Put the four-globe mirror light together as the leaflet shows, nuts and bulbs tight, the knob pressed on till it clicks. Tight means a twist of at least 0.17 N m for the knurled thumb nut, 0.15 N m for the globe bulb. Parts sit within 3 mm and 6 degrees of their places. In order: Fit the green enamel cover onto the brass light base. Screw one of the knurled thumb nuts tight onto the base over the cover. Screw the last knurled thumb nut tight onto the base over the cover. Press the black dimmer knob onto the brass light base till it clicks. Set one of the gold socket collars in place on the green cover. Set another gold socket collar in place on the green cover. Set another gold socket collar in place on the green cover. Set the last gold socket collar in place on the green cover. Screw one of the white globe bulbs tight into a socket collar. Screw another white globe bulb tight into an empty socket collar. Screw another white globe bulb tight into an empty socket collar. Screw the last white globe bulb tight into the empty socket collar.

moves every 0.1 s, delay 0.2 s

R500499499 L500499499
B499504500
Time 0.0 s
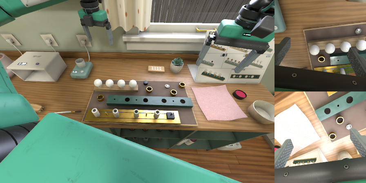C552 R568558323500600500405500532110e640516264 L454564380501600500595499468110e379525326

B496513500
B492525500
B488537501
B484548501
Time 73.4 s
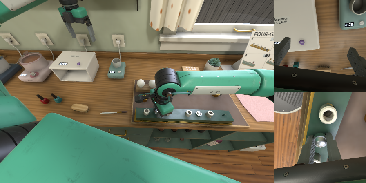C552 R523616307500600500483500599022e616558300 L430564388501600500595499468110e370530319

R501499499501559501500
R501499499501558500500e500502500
R501499499501558500500
R501499499501559500500
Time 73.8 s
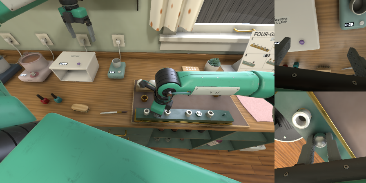C552 R523616307500600500562500578022e616560300 L430564388501600500595499468110e370530319

R501499499501559500500
R501499499501558500500
R501499499501558500500e500502500
R501499499501559500500
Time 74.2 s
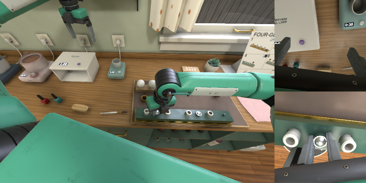C552 R523616307500600499600500496022e616562300 L430564388501600500595499468110e370530319

R501499499501559500500
R501500499501558500500
R501500499501558500500
R501500499501554500500
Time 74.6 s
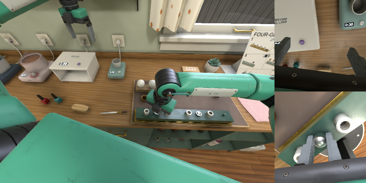C552 R523616307500600500563500422022e616564300 L430564388501600500595499468110e370530319

R501500499501535500500e501500500
R501499499501514500500
hold
hold
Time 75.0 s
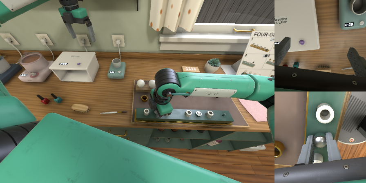C552 R523616307500600500526500403022e616564300 L430564388501600500595499468110e370530319

R501499499501500500511
hold
hold
hold
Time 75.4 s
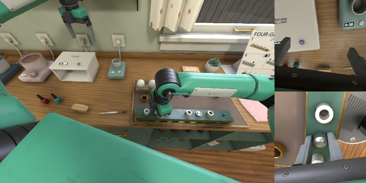C552 R523616307500600500526500403033e616564300 L430564388501600500595499468110e370530319

R500500499500496500500
R500500499500475500500
R500500499500452500500
R501499498500441499500
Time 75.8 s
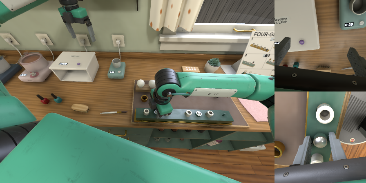C552 R523616307500600500539500408033e616564300 L430564388501600500595499468110e370530319

R501499498500439499500
R501499499500438500500
R501499499500438500500
R501499499500438500500e500492500
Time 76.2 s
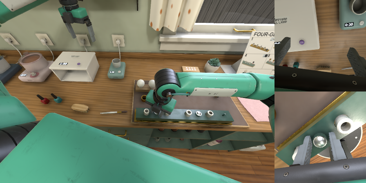C552 R523616307500600500595500470033e616562300 L430564388501600500595499468110e370530319

R501499499500438500500
R501499499500438499500
R501499499500438499500
R500500499500438500500
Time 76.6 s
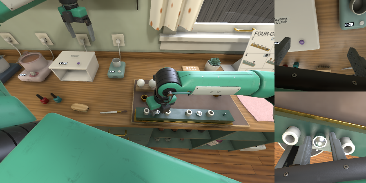C552 R523615307500600500583500555033e616559300 L430563388501600500595499468110e370530319

R500500499499438500500
R501500499500438500500e501495499
R501499499500438499500
R501499499500438499500
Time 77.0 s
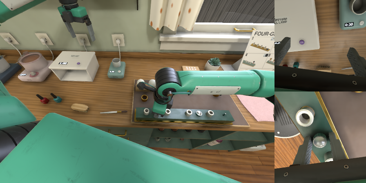C552 R523616307500600500509500600033e616559300 L430564388501600500595499468110e370530319

R500500498499438500500
R500499499500439500500
R500499499500439500500
R500499499500438499500
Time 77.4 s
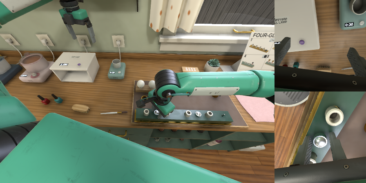C552 R523617307500600500429500570033e616558300 L430565388501600500595499468110e370531319

R500499499500440499500
R501499499500453500500
R501499499500469500467
R501500499500484500500
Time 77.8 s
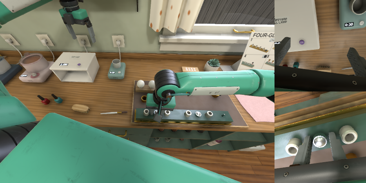C552 R523617307500600500400500491033e616557300 L430565388501600500595499468110e370531319

hold
hold
R501500499500504500500
R501500499500524500500
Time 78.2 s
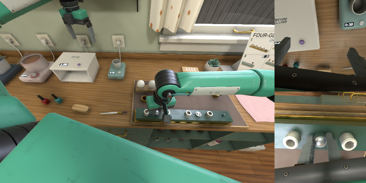C552 R523617307500600500402500482022e616557300 L430565388501600500595499468110e370531319

R501500499500545500500
R501500499500556500500e499500501
R501500499500558500500
R501500499501558501500
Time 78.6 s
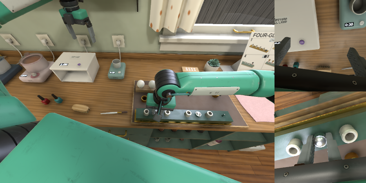C552 R523616307500600500406500534022e616557300 L430565388501600500595499468110e370531319

R501500499501559501500
R501500499501559501500
R500500499501558501500
R500500499501558501500
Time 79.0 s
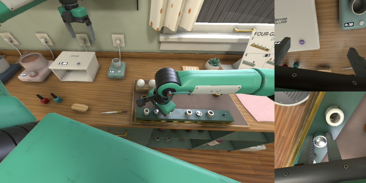C552 R523615307500600500463500593022e616557300 L430564388501600500595499468110e370530319

R500500499501559501500
R500500499501559501500
R500500499501558501500
R500500499502558500500
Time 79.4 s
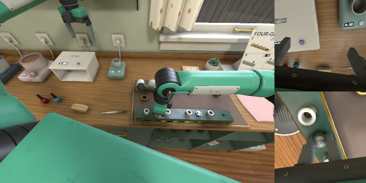C552 R523615307500600499554501584022e616559300 L430564388501600500595499468110e370530319

R500500499502558500500
R500500499501559500500e500502500
R501500499501559500500
R501500500501559500500
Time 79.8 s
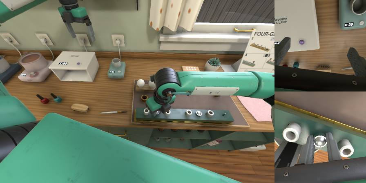C552 R523616307500600500599500516022e616562300 L430564388501600500595499468110e370531319

R501500500501558500500
R501500500501558500500
R501500500501559500500
R501500500501559500500e500503500
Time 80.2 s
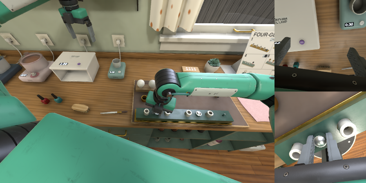C552 R523616307500600500584500446022e616564300 L430564388501600500595499468110e370530319

R501500500501555500500
R501500500501535500500
R501500499501514500500
hold
